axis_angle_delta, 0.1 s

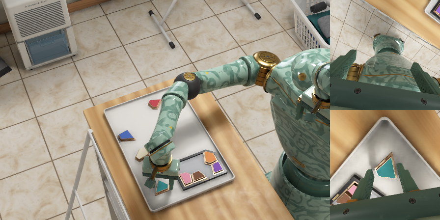R 675 -166 31, 1 0 -100, 65 -76 1, 47. L 329 114 300, 0 0 -100, 0 -100 0, 110. Camera 1222 577 1530, -39 -50 -77, -76 65 -4

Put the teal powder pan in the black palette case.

right position: 0.0 0.0 -0.6; rotation: 0.90 -0.02 -0.43 0.2
left position: 0.0 0.0 0.0
